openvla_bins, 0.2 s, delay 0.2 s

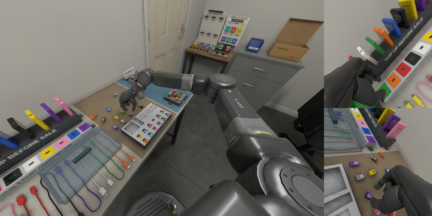R -183 7 608, -5 70 72, -100 0 -7, 11, tips 15 28 125, 15 65 126, 6 43 74, -10 40 66, -21 39 60. L -576 265 234, -5 70 72, 64 57 -51, 10, tips 15 -29 124, 16 -64 125, 6 -43 74, -10 -40 66, -21 -39 60. Base. Head -29 40. Camera 506, 6 -70 -72

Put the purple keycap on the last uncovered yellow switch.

126 136 137 128 128 128 28 128 128 128 128 128 128 128 128 128 128 128 128 128 128 128 128 128 128 128 128 128 26 128 128 128 128 128 128 128 128 128 128 128 128 128 128 128 128 128 128 128 128
